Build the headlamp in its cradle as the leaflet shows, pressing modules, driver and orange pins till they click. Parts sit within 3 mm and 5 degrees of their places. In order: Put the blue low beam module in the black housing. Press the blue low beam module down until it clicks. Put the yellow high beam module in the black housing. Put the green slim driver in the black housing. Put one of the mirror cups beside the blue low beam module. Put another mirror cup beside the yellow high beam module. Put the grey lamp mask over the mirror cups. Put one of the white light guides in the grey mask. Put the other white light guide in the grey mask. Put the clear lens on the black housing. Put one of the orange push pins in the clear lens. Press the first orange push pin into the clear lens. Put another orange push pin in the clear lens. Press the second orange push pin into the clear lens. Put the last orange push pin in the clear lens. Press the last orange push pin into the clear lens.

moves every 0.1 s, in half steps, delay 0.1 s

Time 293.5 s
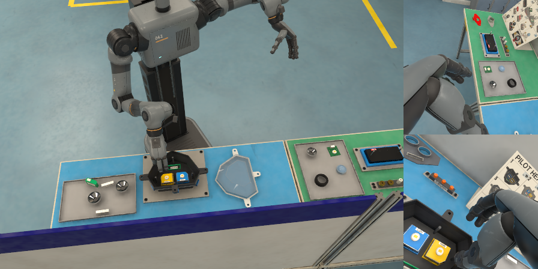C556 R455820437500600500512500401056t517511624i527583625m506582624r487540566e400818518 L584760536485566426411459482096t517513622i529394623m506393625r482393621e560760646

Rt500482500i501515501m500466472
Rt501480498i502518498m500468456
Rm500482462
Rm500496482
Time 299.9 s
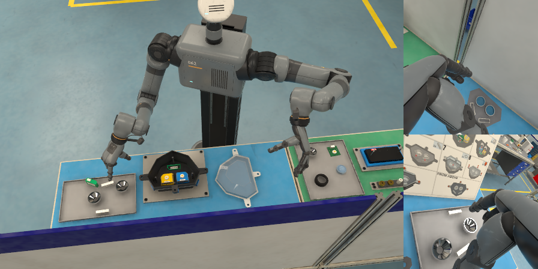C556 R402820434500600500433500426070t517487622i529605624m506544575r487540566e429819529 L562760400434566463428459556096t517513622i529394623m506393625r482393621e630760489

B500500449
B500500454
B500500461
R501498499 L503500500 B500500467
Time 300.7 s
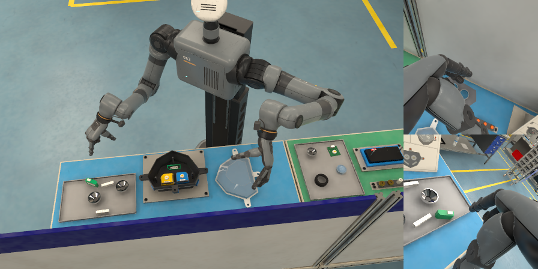C556 R384820458500600500419500441070t517487622i529605624m506544575r487540566e429818545 L533760393428566477441459569096t517513622i529394623m506393625r482393621e618760467

hold
R500500500500502500500 B500500500
R495508494494510500500t500505501i500495501
R488518484490520498500t500511502i499489501
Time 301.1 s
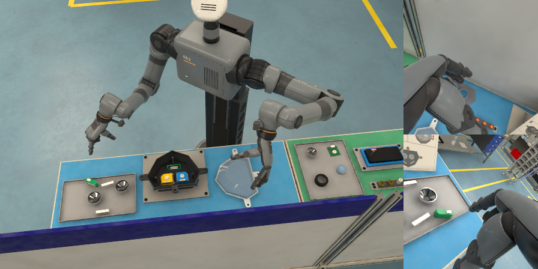C556 R384820458500600498417499444069t517488622i529604624m506544575r487540566e429819545 L533760393428566477441459570096t517513622i529394623m506393625r482393621e618760467

R481528477486532497500t500511502i499488501
R479534471480540496500t500512501i499489500
R477538469478542496500t500509501i500494501m500500499r500500499e509502495
R477538469478544496500t500499500i500499500m500501500r500500501e499500496
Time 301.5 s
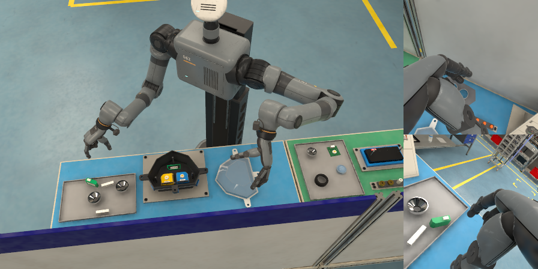C556 R379827451501599484405496469048t517502624i527590625m506544575r487540566e433820542 L533760393428566477441459570096t517513622i529394623m506393625r482393621e618760467

R476538471479544498500t500501500i500498500e503500489
R477540469479544498500t500507500i500492500m500500499r500500499e499498484
R479538468478544496500t500522500i498479499m500500497r500500497e495496483
R479538468476544498500t499499499i500501499m500499500r500501500e490494480
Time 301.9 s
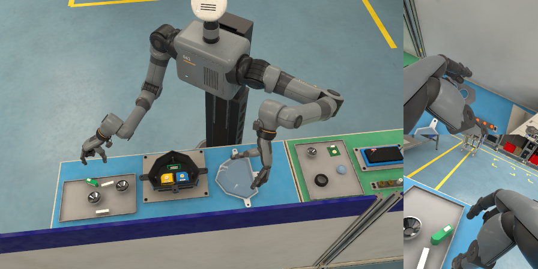C556 R374836444496595469400497502036t517510625i527581626m506544573r487540566e432819538 L533760393428566477441459570096t517513622i529394623m506393625r482393621e618760467

R477538469478544496500t500495499r500500501e491492476
R477538469478542496500t500490499i501512500m500500502e487488471
R479544468479542498500e489488470
R480550472482538498500e486488470
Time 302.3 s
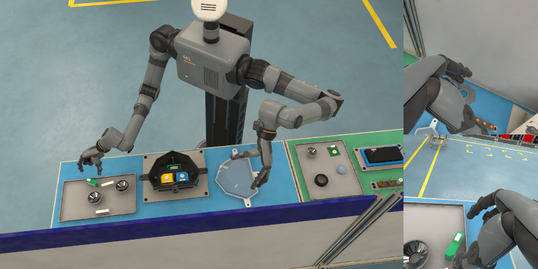C556 R369844436486589457406502534044t517505624i527588625m506544575r487540567e430817532 L533760393428566477441459570096t517513622i529394623m506393625r482393621e618760467

R488548481487524498500e491492481
R495540494494512500500
R500522500497504500500
R501506501
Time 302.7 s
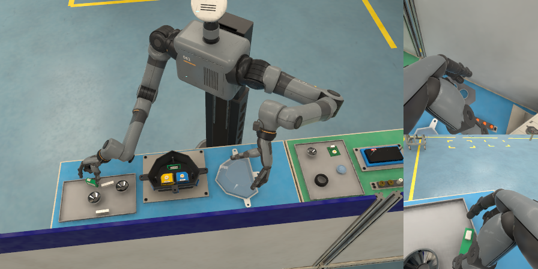C556 R367853434481586453411505545045t517504624i527588625m506544575r487540567e429816529 L533760393428566477441459570096t517513622i529394623m506393625r482393621e618760467

hold
hold
R500514500
R500526500500498500500
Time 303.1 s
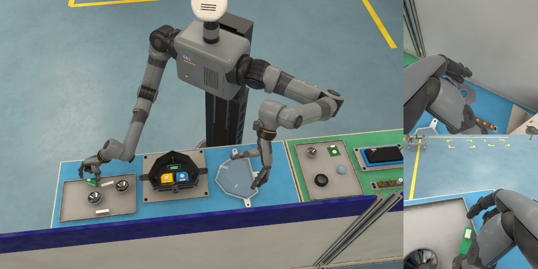C556 R367854434482586453411505545045t517504624i527588625m506544575r487540567e429816529 L533760393428566477441459570096t517513622i529394623m506393625r482393621e618760467

R500530500
R500526500
R501516501
hold
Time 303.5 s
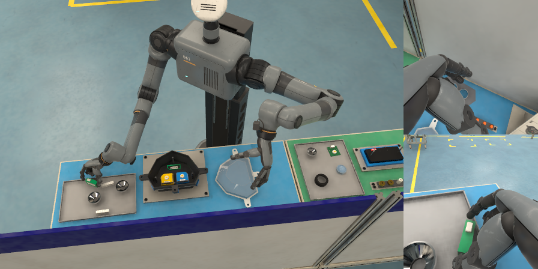C556 R367859434482586453410505544045t517504624i527588625m506544575r487540567e430816529 L533760393428566477441459570096t517513622i529394623m506393625r482393621e618760467

R500500500
Rt500503500i500498500
Rt500508500i499492500
Rt500512500i499489500
Rt500510500i499489500
Rt500503500i500498500
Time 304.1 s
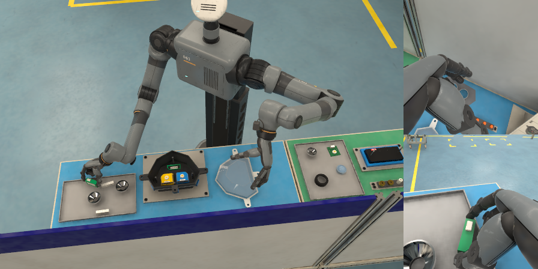C556 R367859434482586453410506544034t517512624i527581625m506544575r487540567e430816529 L533760393428566477441459570096t517513622i529394623m506393625r482393621e618760467

Rt501508499i499489498m500500499r500500499
Rt502521497i498477495m500500497r500500497
Rt503531493i498468491
Rm500500497r500500497
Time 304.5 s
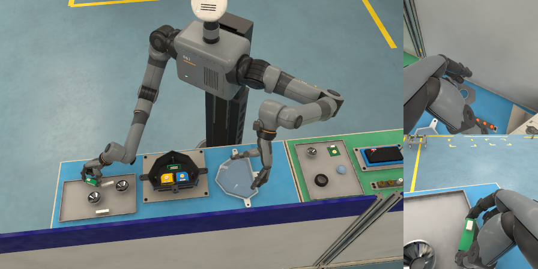C556 R367859434482586453410506544032t516512623i526578625m506544573r487540565e430816529 L533760393428566477441459570096t517513622i529394623m506393625r482393621e618760467

Rt504534492i497467490m500500497r500500497
Rm500500497r500500497
Rm500500497r500500497
Rt506533492m500500497r500500497
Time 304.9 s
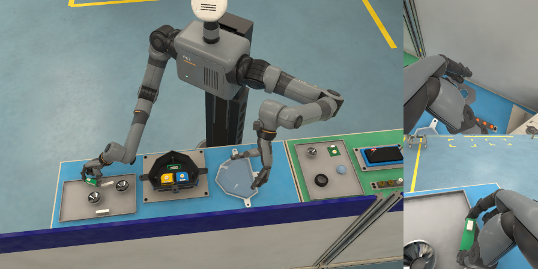C556 R367859434482586453410506544031t514514623i526578625m506544569r487540561e430816529 L533760393428566477441459570096t517513622i529394623m506393625r482393621e618760467

R500498500
R501478501m500500497r500501498
R504458502500494500500
R518446505500476500500
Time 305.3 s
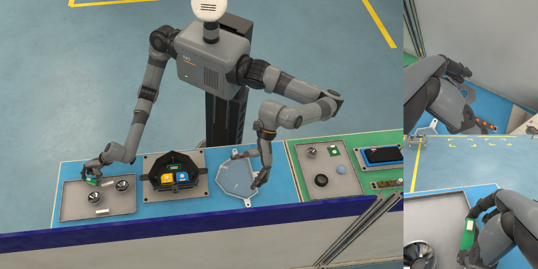C556 R368856434482586453410506544031t514514623i526578625m506544566r487541558e430816530 L533760393428566477441459570096t517513622i529394623m506393625r482393621e618760467

R535444509500458500500t507533492m500501498r500501499e488508557
R546458512500446500500
R548476513500442500500
R548488511500442500500
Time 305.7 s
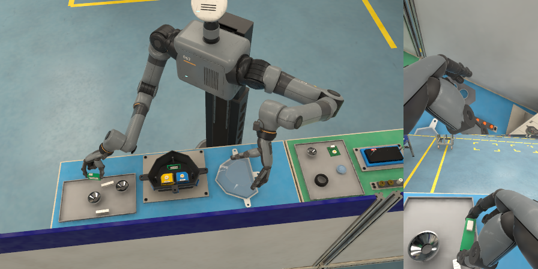C556 R376846436498586450401505513031t514514623i526578625m506545564r487542557e427818544 L533760393428566477441459570096t517513622i529394623m506393625r482393621e618760467

R548490508500442500500
R548488508500440500500e466484558
R549488509500440500500t508533492r500501499e457476553
R549488509500440497500
